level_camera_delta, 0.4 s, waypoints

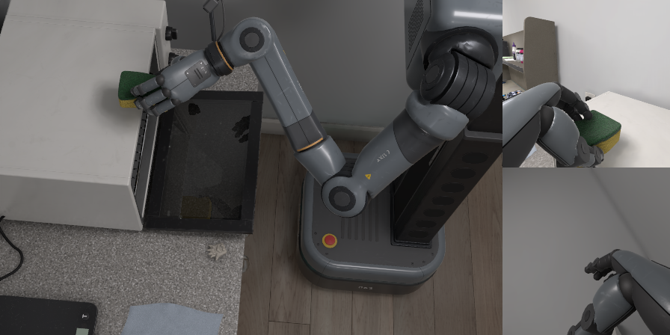R -39 927 1001, -64 14 -76, -73 -43 54, 96, tips 17 -13 122, 29 106 124, 6 107 125, -18 107 121. L -148 1108 701, -67 72 18, 51 27 82, 45, tips 17 -15 124, 26 -75 125, 6 -78 125, -15 -72 121. Camera 2312, 4 90 43, 100 -4 0

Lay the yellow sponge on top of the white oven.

R500500500 L416513505500500501485t500494500i500500500m500504499r500502499
